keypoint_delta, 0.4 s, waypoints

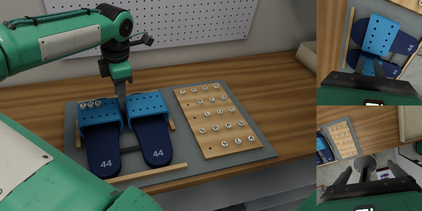R 419 165 484, 0 100 0, 99 0 15, 110. L -96 446 511, 0 100 0, 38 0 -93, 28. Camera 565, 2 69 72, 100 -3 0

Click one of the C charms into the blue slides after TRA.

R501500500499500500499500500 L665511514513501507488501492
